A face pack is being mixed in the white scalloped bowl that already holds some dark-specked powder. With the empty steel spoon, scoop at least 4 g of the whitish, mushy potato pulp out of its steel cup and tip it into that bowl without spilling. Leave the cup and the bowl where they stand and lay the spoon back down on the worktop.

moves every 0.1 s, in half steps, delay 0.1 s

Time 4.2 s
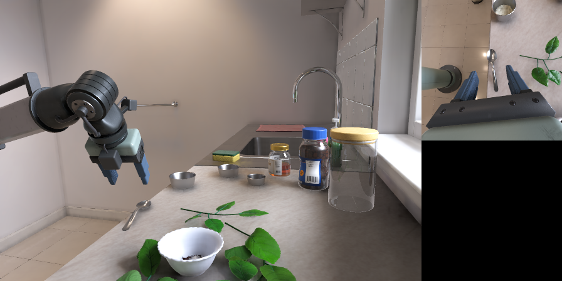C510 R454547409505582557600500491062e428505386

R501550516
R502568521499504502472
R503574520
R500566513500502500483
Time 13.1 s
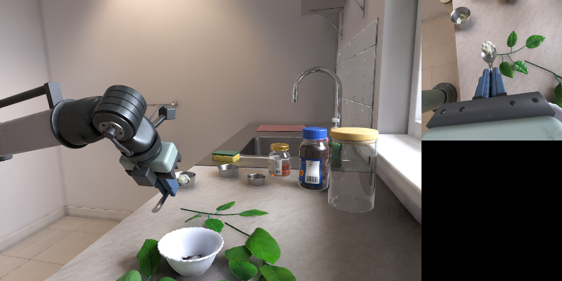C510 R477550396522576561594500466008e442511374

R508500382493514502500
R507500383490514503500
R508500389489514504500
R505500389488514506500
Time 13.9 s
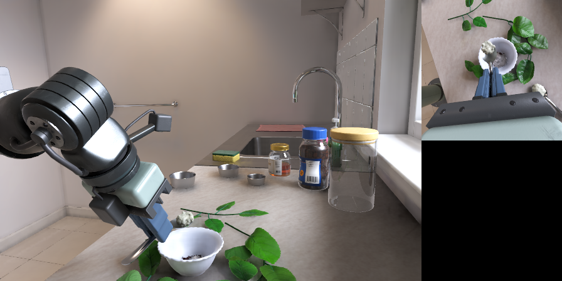C510 R480550351527584546586501448008e443507339

R501500476
R501500486499502502500
hold
hold
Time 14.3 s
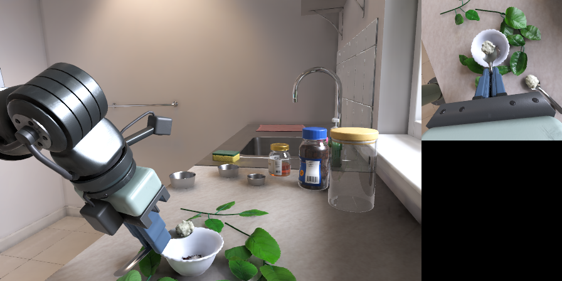C510 R480551346527586544585501447008e444506334

hold
hold
hold
hold
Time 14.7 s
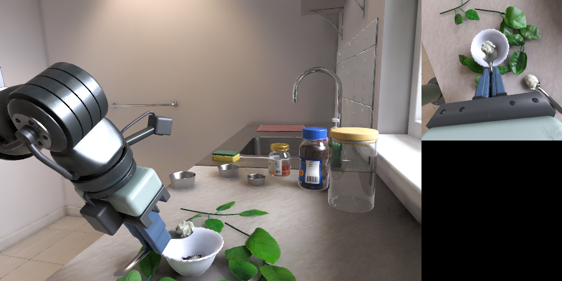C510 R480551346527586544585501447008e444506334

R502500501493500502500
R503498502485500507500
R505492506472500514500
R508488506462500521500
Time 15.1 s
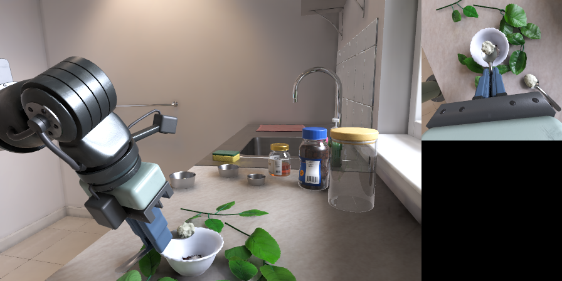C510 R480550346524589538585500447008e445504337

R510484510455500527500
R509484512454500528500
R511484516453500530500
R511484516454500528500
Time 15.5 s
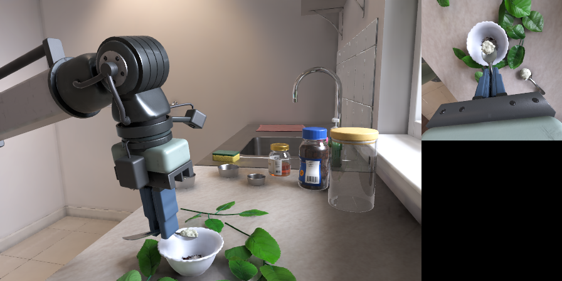C510 R482547348506600508585499447008e456496353

R513484520453500530500
R512484521453500530500
R515486523453500530500
R515488523454500528500
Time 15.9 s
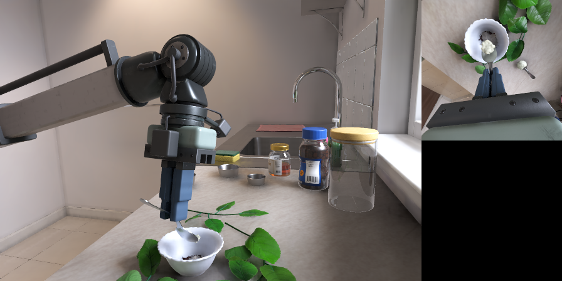C510 R485544353485596475585500447008e469494373

R517492525454500528500
R515494523454500528500
R514496525454500528500
R515498523457500525500
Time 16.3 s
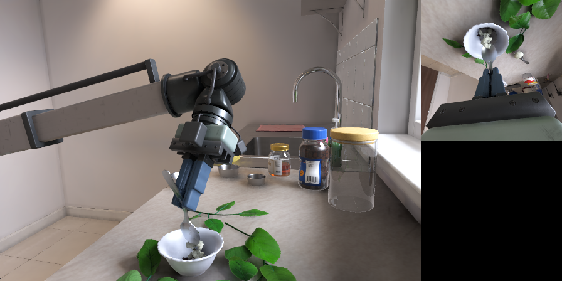C510 R488542358467577446585500447008e482501393

R511500518469500519500
R506498512478500513500
R502500507
hold
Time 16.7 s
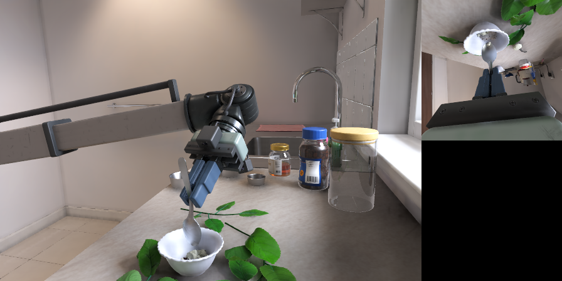C510 R490542361458560432585499447008e490511405

hold
hold
hold
hold
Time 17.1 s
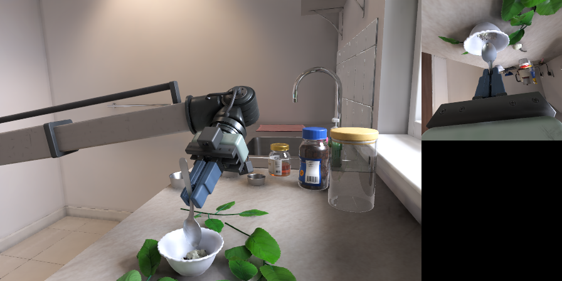C510 R490542361458560432585499447008e490512406

hold
R500500497
hold
R500500497
hold
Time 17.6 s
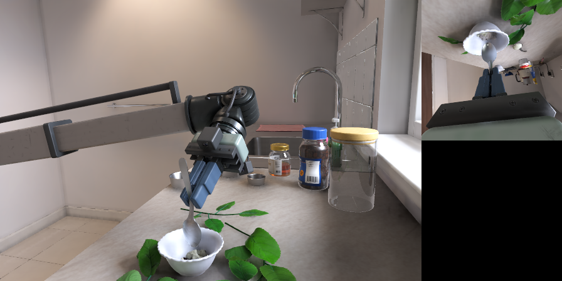C510 R490542361458560432585499447008e490512405

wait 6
R498494496507500498500
R494488491516502492500
R487478483529502484500
R483474483537500477500
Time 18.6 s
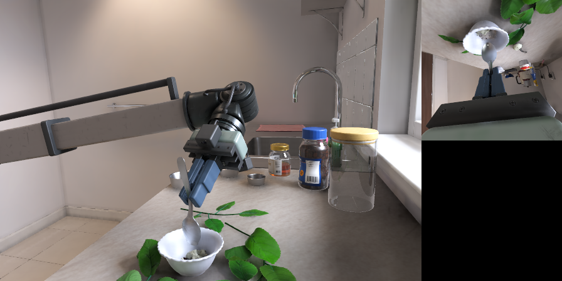C510 R490541360459564435585500447008e489508403

R478474486542500474500
R476482495545500473500
R475490524543496475500
R477496555539492477500
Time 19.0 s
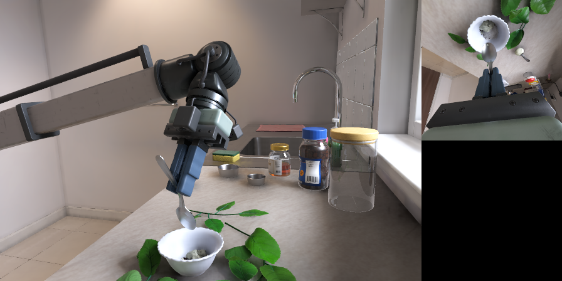C510 R486536357472586457585501447008e478493389

R479500582531490481500
R483502594526488485500
R487502602521488488500
R490502602516488492500
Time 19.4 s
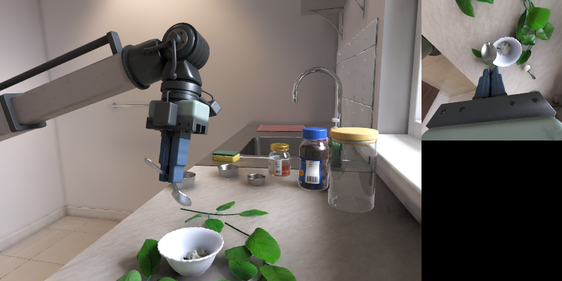C510 R481536372487597477588500453008e465487392

R490504607515488493500
R489506609514488495500
R492506606514488495500
R491506610514486495500
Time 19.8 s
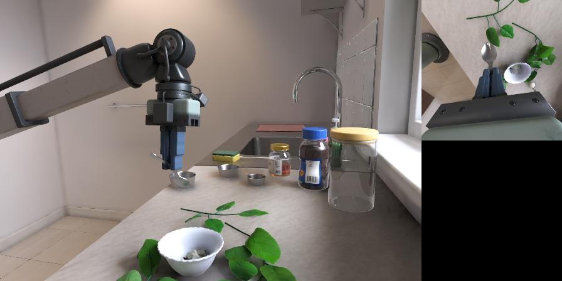C510 R479537394494599487592500460008e459487407

R490508612514486495500
R490510612512488497500
R491512610512488497500
R491514613512488497500
